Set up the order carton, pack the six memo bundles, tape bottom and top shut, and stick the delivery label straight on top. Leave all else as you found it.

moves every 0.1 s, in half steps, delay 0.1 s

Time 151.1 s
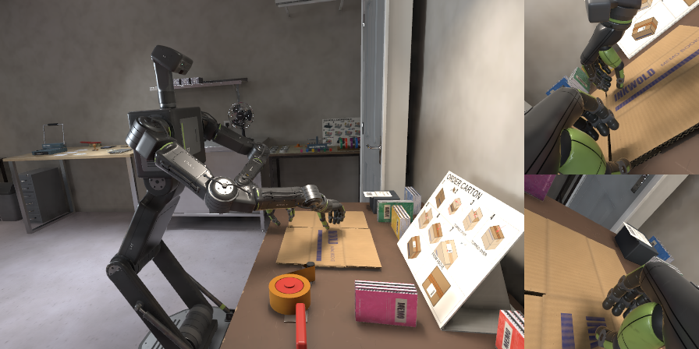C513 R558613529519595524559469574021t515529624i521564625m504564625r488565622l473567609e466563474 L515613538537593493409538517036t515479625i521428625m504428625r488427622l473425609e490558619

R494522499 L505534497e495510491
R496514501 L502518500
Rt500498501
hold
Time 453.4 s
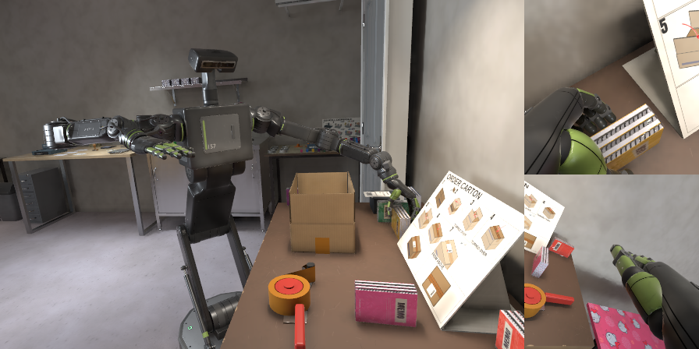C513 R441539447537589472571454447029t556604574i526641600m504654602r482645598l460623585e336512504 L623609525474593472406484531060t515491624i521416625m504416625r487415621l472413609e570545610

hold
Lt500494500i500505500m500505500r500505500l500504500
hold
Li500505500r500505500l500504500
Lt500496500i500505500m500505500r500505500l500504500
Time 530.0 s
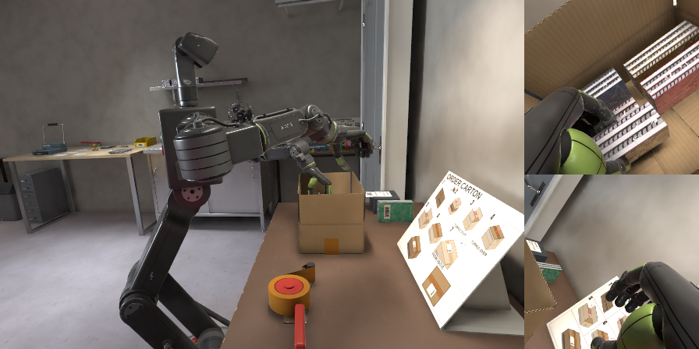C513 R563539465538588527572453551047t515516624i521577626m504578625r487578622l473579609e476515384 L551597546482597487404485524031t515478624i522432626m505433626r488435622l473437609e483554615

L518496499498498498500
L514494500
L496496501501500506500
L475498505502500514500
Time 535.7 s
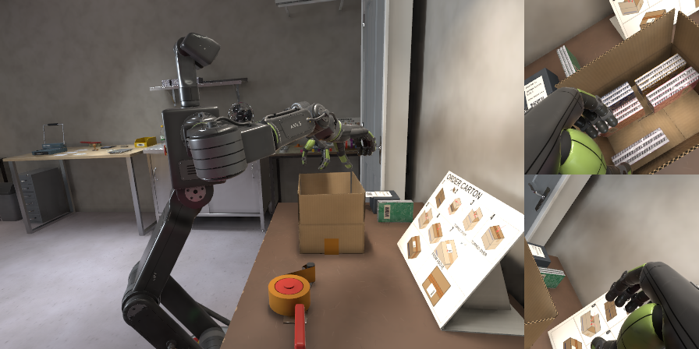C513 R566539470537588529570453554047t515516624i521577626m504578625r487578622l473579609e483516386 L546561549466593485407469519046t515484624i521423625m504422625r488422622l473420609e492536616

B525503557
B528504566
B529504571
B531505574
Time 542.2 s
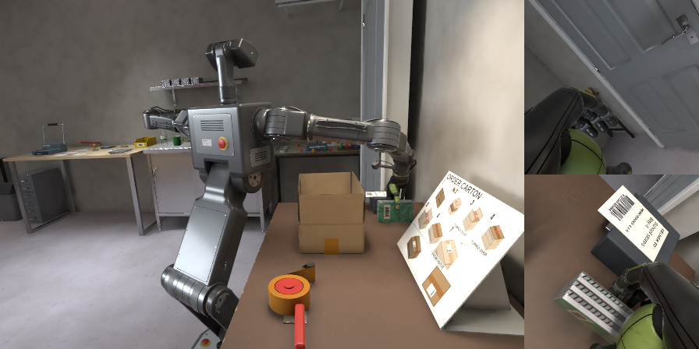C513 R629609556497596473509528596060t515509624i521584625m504585625r487585622l472587609e592528489 L480539670541589522422546457046t515484624i521423625m504422625r488422622l473420609e368509626

hold
Rt500506500i500495500m500495500r500495500l500495500
hold
Rt500506500i500495500l500495500
Rt500504500i500495500m500496500r500495500l500496500
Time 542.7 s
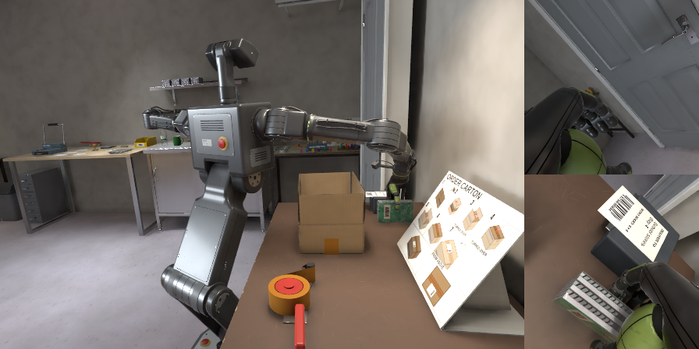C513 R629609556497596473509528596052t515514624i521580625m504581625r487581622l472582609e592528489 L480539670541589522422546457046t515484624i521423625m504422625r488422622l473420609e368509626

Rt500504500i500495500m500496500r500495500l500495500
Ri500495500m500496500r500495500l500495500
Rt500504500i500495500m500496500r500494500l500495500
Ri500499500m500496500r500494500l500495500
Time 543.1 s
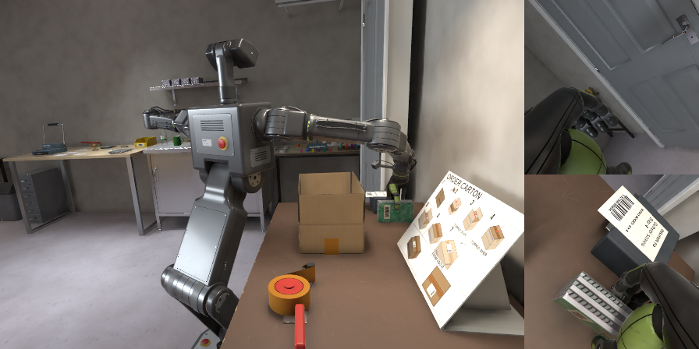C513 R629609556497596473509528596044t515518624i521576626m504577625r487576622l472578609e592528489 L480539670541589522422546457046t515484624i521423625m504422625r488422622l473420609e368509626

Rt500504500m500496500r500494500l500495500
Rt500503500m500496500r500494500l500495500
Rt500504500m500496500r500494500l500495500
Rt500499500m500496500r500499499l500495500
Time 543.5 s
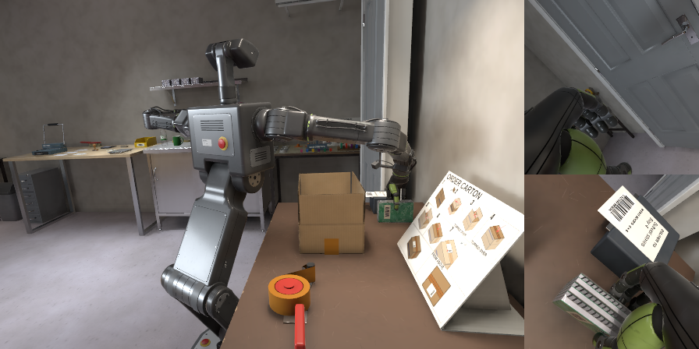C513 R629609556497596473509528596037t515521624i521574626m504572625r487569622l472571609e592528489 L480539670541589522422546457046t515484624i521423625m504422625r488422622l473420609e368509626

Rt500509499i500495499m500499500r500499499l500499500
Rt502526493i500485497m500495499l500501500
Rt504542484i500478494m500491497r501495499
Rt504543481i499477493m500488496r501493498
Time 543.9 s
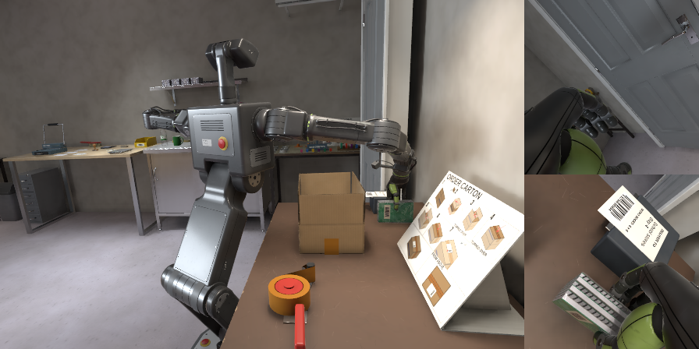C513 R629609556497596473509528596034t516523624i521572625m504571625r487569622l472568609e592528489 L480539670541589522422546457046t515484624i521423625m504422625r488422622l473420609e368509626

R498484498t504542481i499474492m500485495l500498500
R498458498
R500432500
R500416502i500473491
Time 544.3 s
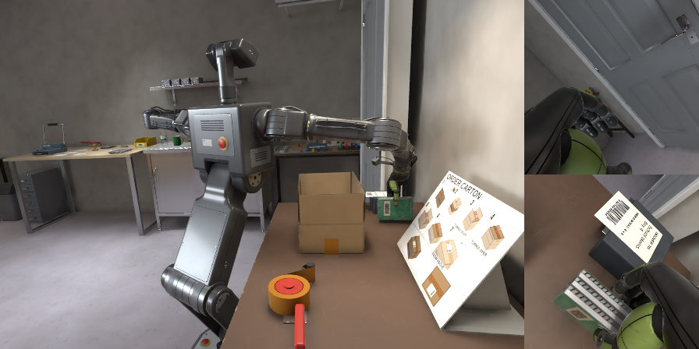C513 R629604556497596473509527596031t517526624i520573625m504571625r488568622l472568609e592526488 L480539670541589522422546457046t515484624i521423625m504422625r488422622l473420609e368509626

R500408500e500468488
R500404500
R498400502
R498400500
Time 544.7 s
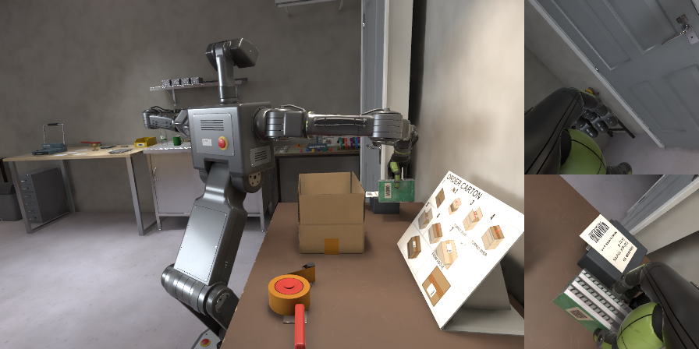C513 R630584556498596473509527596031t517526624i521573625m504571625r488568622l472567609e591520484 L480539670541589522422546457046t515484624i521423625m504422625r488422622l473420609e368509626

R500396500
R500396500
R498396502
R498398502t502540481m501485494
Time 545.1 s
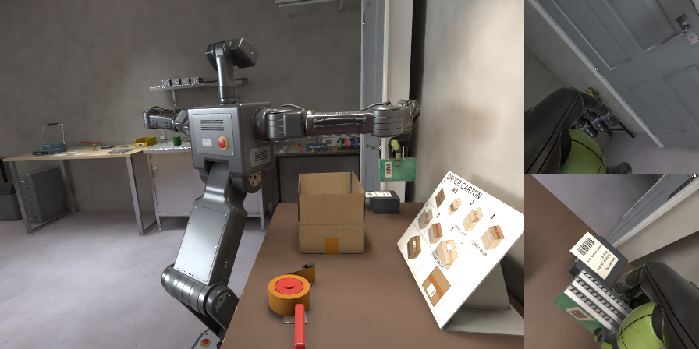C513 R630565556498596473509527596031t517526624i521573625m504571625r488568622l472567609e591516483 L480539670541589522422546457046t515484624i521423625m504422625r488422622l473420609e368509626

R498420500e502476512
R498460498
hold
hold
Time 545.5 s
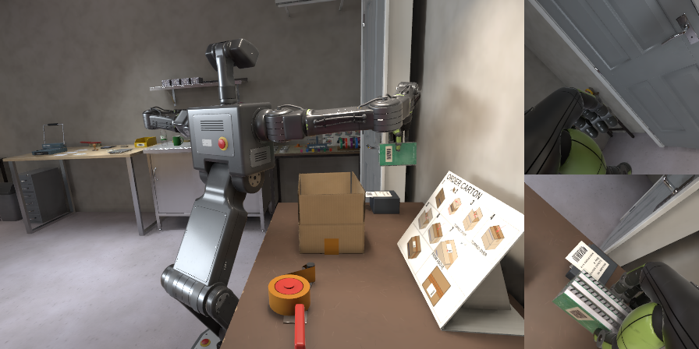C513 R629549556497596473508527596031t517526624i521573625m504571625r488568622l472567609e591512485 L479539670541589522422546457046t515484624i521423625m504422625r488422622l473420609e368509626

hold
R498496500t501540481 B500502499
B500510495
B501521490
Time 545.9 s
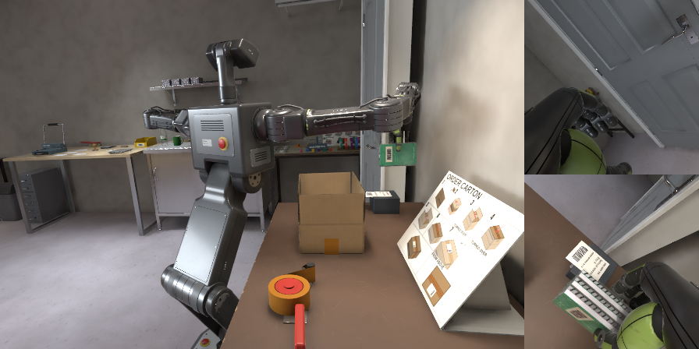C513 R629550555497596473509527596031t517526624i521573625m504571625r488569622l472567609e591512485 L480539670541589522422546458046t515484624i521423625m504422625r488422622l473420609e368509626

B502531485
R489490509 B502540482
B502548478
L496498499500500498500 B503554475
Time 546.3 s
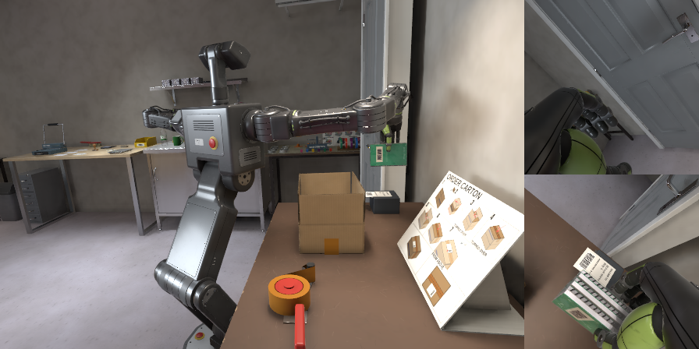C513 R619549558496596473513527595031t516526624i521573625m504571625r488569622l472567609e580511488 L475539680542589520420546461046t515484624i521423625m504422625r488422622l473420609e362508638

B503558473
L500498498 B503560472
B504559471
Rt500540482m500484494 B504556473
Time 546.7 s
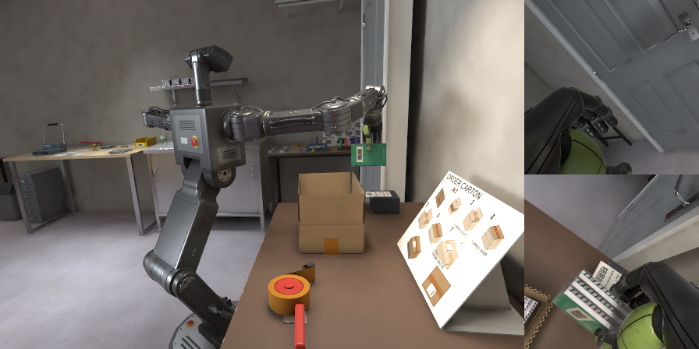C513 R604549562494596473520527594031t516526624i521573625m504571625r488569622l472567609e557512496 L469539694544588517418547467046t515484624i521423625m504422625r488422622l473420609e353509664

B503552475
B502547478
B502539481
B502530486
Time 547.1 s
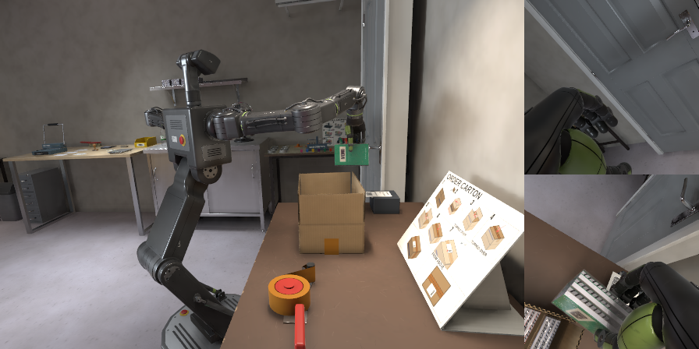C513 R588549568492596473527528592031t516526624i521572625m504571625r488569622l472567609e537512505 L464540710545588514416547474046t515484624i521423625m504422625r488422622l473420609e346509688

B501520491
L503496492
hold
hold
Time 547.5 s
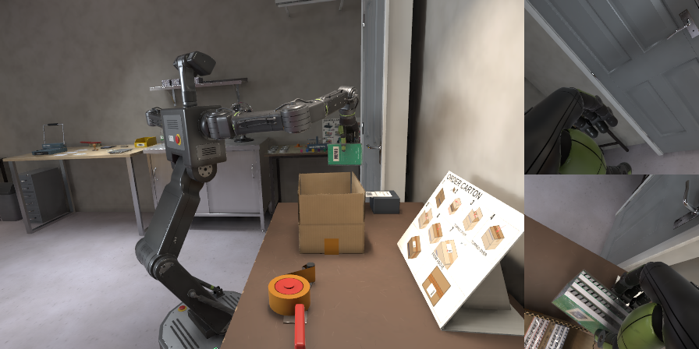C513 R582549571491596474530528591031t516526624i521572625m504571625r488569622l472567609e529512509 L462540716545588512415547476046t515484624i521423625m504422625r488422622l473420609e344509699

hold
hold
hold
hold
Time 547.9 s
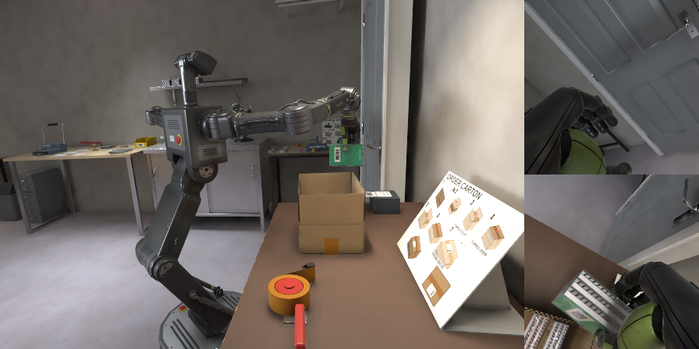C513 R583550569491596474530527591031t516526624i521572625m504571625r488569622l472567609e529512509 L463539715545588513415547476046t515484624i521423625m504422625r488422622l473420609e344509698

hold
hold
R481496475500516500500
R464496453500532502500
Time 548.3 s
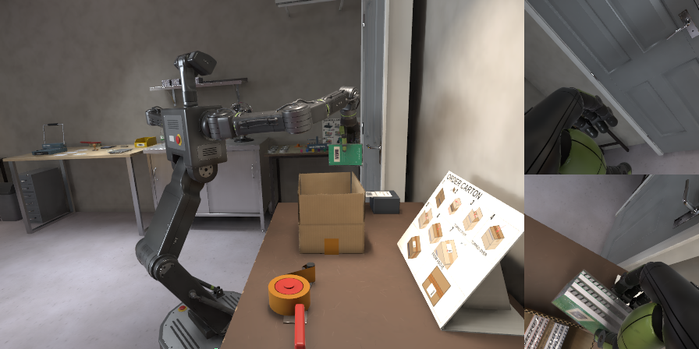C513 R582549569491596474531528591031t515526624i521572625m504571625r488569622l472567609e529512509 L463539715545588512415547476046t515484624i521423625m504422625r488422622l473420609e344509698

R456494441500538502500
R455494443497538504500
R457496446497538504500
R457496448497536504500
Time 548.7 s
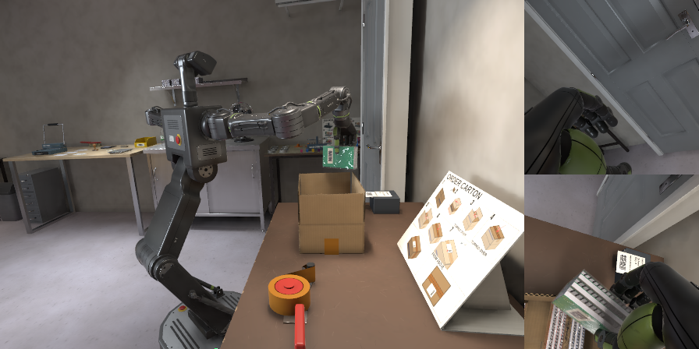C513 R574549559483596477553529580031t515526624i521572625m504571625r488569622l472567609e521513498 L463539715545588513415547476046t515484624i521423625m504422625r488422622l473420609e344509698

R457496446497538504500
R457496446498538502500
R457496444498538502500
R457496444497536504500
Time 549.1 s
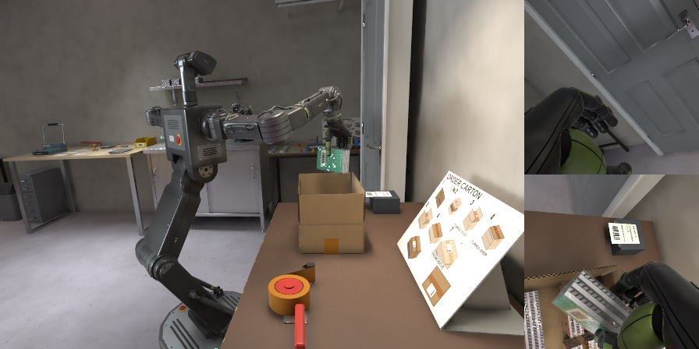C513 R563549545474595482575531559031t515526624i521572625m504571625r488569622l472567609e510515487 L463539715545588512415547476046t515484624i521423625m504422625r488422622l473420609e344509698

R457496444497536504500
R457496446499536504500e446516470
R457496446499538504500e447518472
R457496446497538504500e449516477
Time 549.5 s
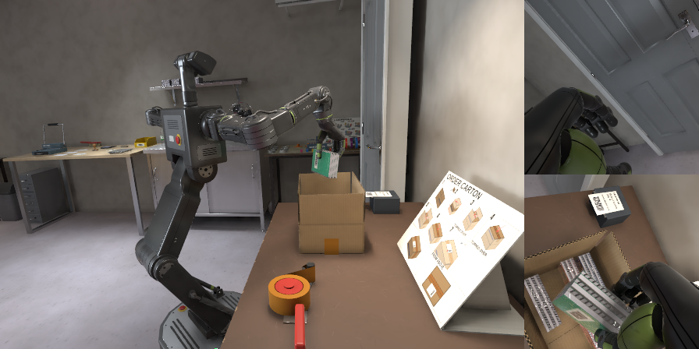C513 R554549533468594490587534535031t515526624i521572625m504571625r488569622l472567609e498518480 L463539715545588513415547476046t515484624i521423625m504422625r488422622l473420609e344509698

R457496446497538504500
R457496446498536502500
R457496444497536504500
R461496448497534504500t500540482m501483493r500493498
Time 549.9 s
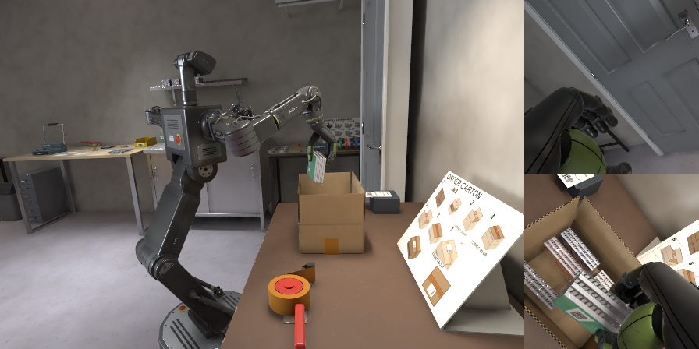C513 R545549521464593499593536509031t515526624i521572625m504571625r488569622l472567609e486521475 L463539715545588513415547476046t515484624i521423625m504422625r488422622l473420609e344508698

R476498470498522502500
R491498491
hold
hold
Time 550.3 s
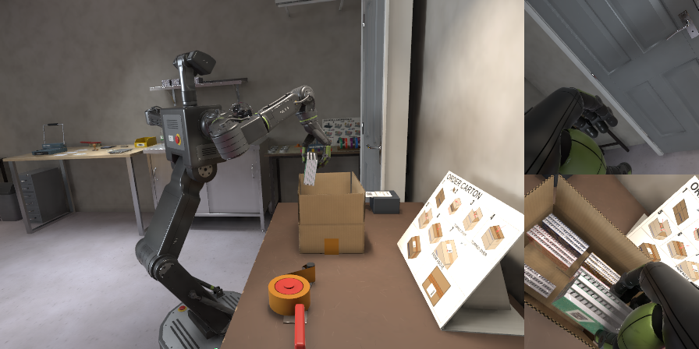C513 R540550516463593503593537496031t514526624i521572625m504571625r487569622l472567609e478522473 L462539715545588513415547476046t515484624i521423625m504422625r488422622l473420609e344508698

hold
hold
R500496502
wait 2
R501540506500500498500e488510498
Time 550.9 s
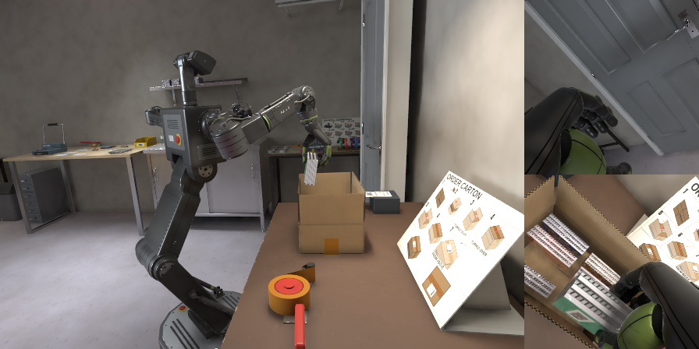C513 R540549516463593503593537496031t514526624i521572625m504571625r487569622l472567609e479522473 L462539715545588513415547476046t515484624i521423625m504422625r488422622l473420609e344508698

R501584510501498494500e472514496
R495594503501498494500e464512495
R491588495e464508495
R489584492t502540482e470504496
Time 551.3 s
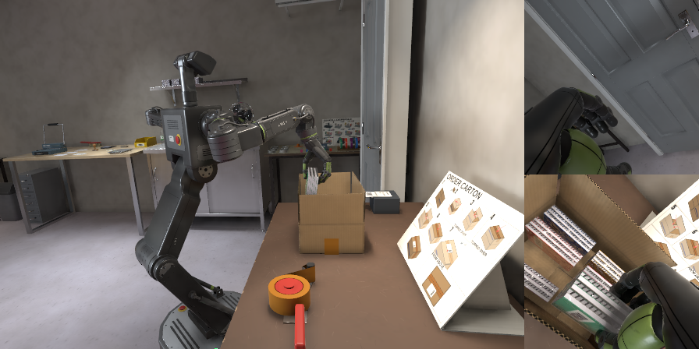C513 R540566517465594503594535497031t514526624i521572625m504571625r487569622l472567609e474524472 L463539715545588513415547476046t515484624i521423625m504422625r488422622l473420609e344509698

R489584492e474506496
R492584497e486506498
R498582500e498506500
R500582500e508504501
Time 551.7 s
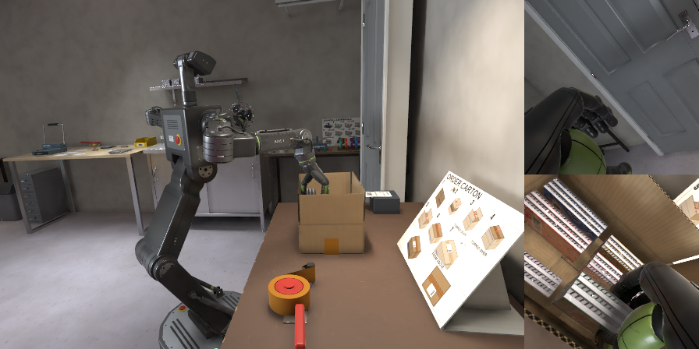C513 R539583515466594503594535497031t514526624i521572625m504571625r487569622l472567609e469525471 L462539715545588513415547476046t515484624i521423625m504422625r488422622l473420609e344509698

R500580500e512506502
R498568500e510508501
R500552500
R501538496
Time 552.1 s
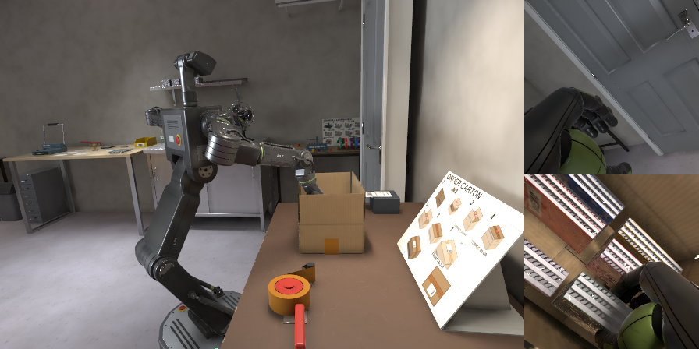C513 R539602515465594503594535497031t514526624i521572625m504571625r487569622l472567609e472526472 L463539715545588513415547476046t515484624i521423625m504422625r488422622l473420609e344509698

R499530492
R501516492
R502502498
hold
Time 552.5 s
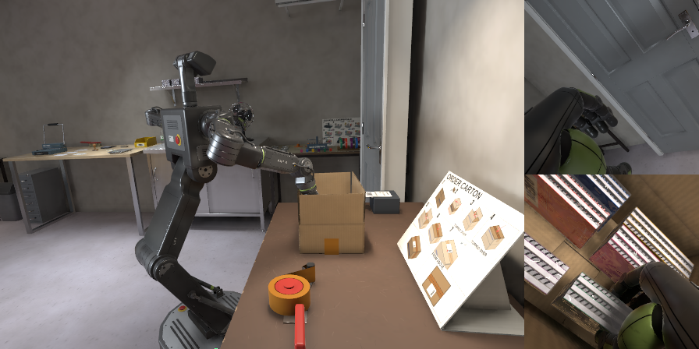C513 R539608514466594503594534497031t514525624i521571625m504571625r487569622l472567609e473527472 L462539715545588513415547476046t515484624i521423625m504422625r488422622l473420609e344509698

Rt503541482
R500500500t502532488i499481494m501487495r500495499
Rt500511498i500493499m500496499r500498500
Rt500499500i500501500m500501500r500501500l500501500
Rt500497500i500503500m500503500r500503500l500504500
Rt500496499i500505500m500505500r500506500l500506500
Rt500491500i500509500m500509500r500508500l500512500
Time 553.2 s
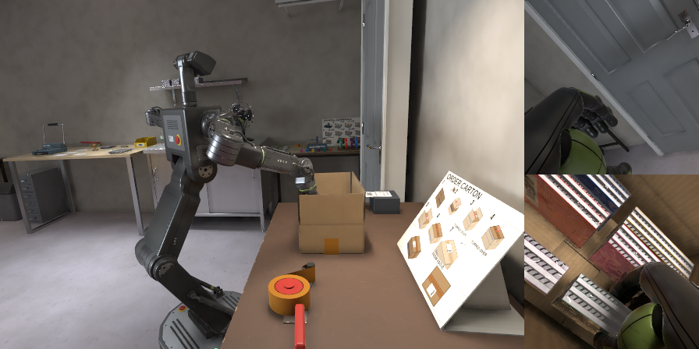C513 R539608514466594503594534496036t515522624i521574625m504572625r487571622l472569609e474527472 L462539715545588513415547476046t515484624i521423625m504422625r488422622l473420609e344509698

Ri500505500m500509500
Rt501493500i500501500m499508500
R502494500i500497500
R500470502t501497500
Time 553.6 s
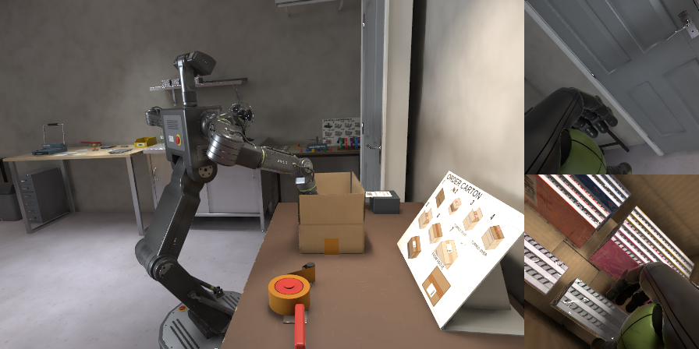C513 R539608514466594503594534496050t515515624i521579625m504582625r487578622l472580609e474527472 L462539715545588513415547476046t515484624i521423625m504422625r488422622l473420609e344509698

R500442502t500498500e482498498
R500426502t500499500r501500500e482494498
R501420504m500497500e488494498
R503414505m501494500e494494499
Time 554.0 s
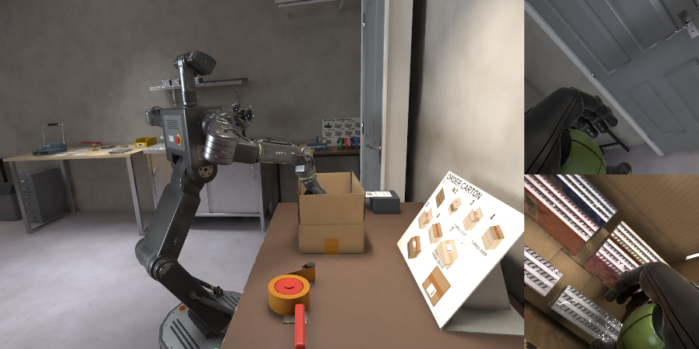C513 R539595514466594503594534496051t515514624i521577625m503583625r487578622l472580609e471526472 L462539715545588513415547476046t515484624i521423625m504422625r488422622l473420609e344509698

R505410505t500500501e500494500
R507408507t500502500e504494499
R507410507m500499500e510496499
R507408507t500502500e518494500
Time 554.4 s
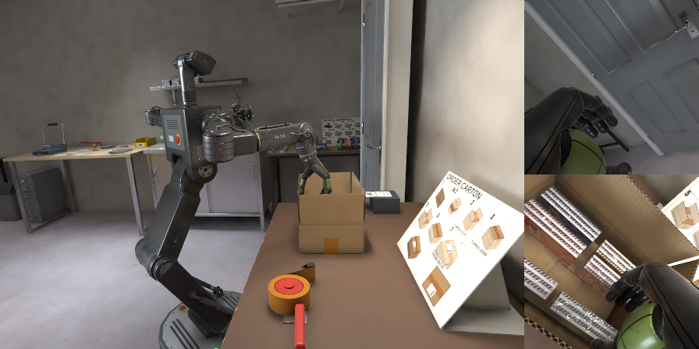C513 R540576515466594503594534497048t515515624i521577625m504578625r488578622l472580609e470524471 L462539715545588513415547476046t515484624i521423625m504422625r488422622l473420609e344509698

R507414507e522492501
R503446505
hold
hold
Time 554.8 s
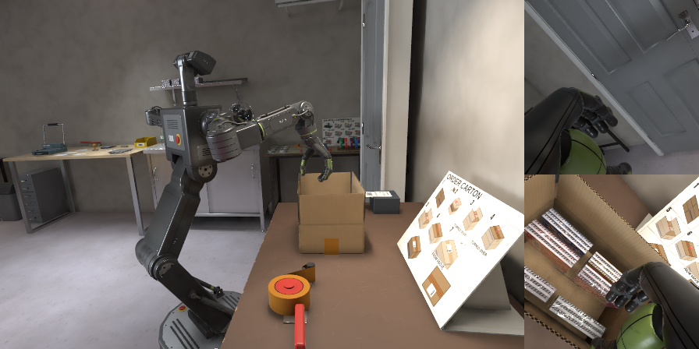C513 R541561516466594503594534497046t515516625i521577625m504578625r488578622l472580609e474523472 L462539715545588513415547476046t515484624i521423625m504422625r488422622l473420609e344509698

hold
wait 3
R502500500
hold
hold
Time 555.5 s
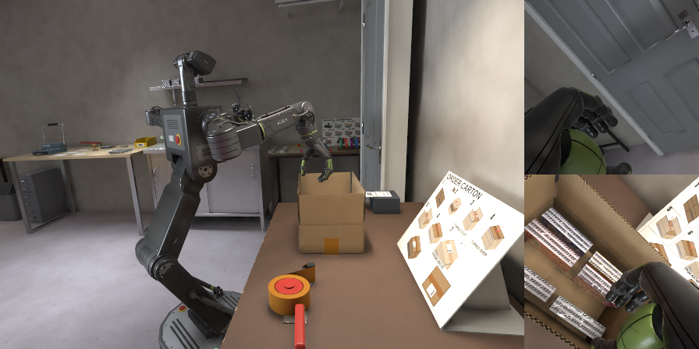C513 R541561516466594503594534497046t515516625i521577625m504578625r488578622l472580609e474523472 L462539715545588513415547476046t515484624i521423625m504422625r488422622l473420609e344509698

hold
R500498502 B500499498
B500497490
B500493479
B499489468
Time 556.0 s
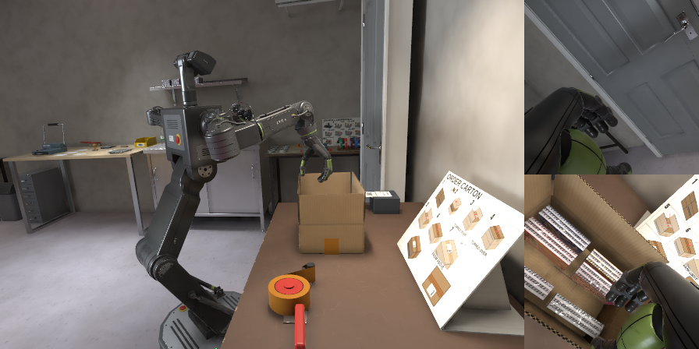C513 R540561514466594503594534496046t515516625i521577625m504578625r488578622l472580609e473523471 L464539714546588512415547477046t515484624i521423625m504422625r488422622l473420609e346509698

B499485458
B499483449
B499480441
B498478435
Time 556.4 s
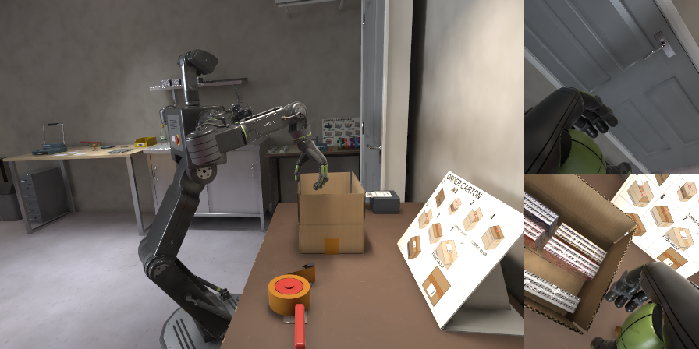C513 R532561491467594508592534482046t515516625i521577625m504578625r488578622l472580609e462523460 L486539700547588505412547490046t515484624i521423625m504422625r488422622l473420609e363509702

B498476429
B498474425
B497473422
B497474422
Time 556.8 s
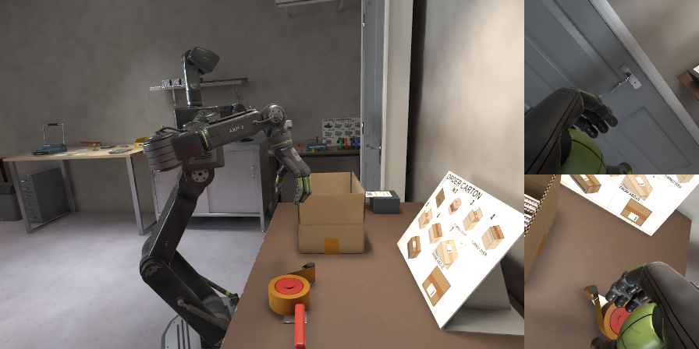C513 R517561464469594514587534465046t515516625i521577625m504578625r488578622l472580609e439523445 L512539678547588496412547507046t515484624i521423625m504422625r488422622l473420609e394509702

B497474423
B498475425
B498476429
B498478436
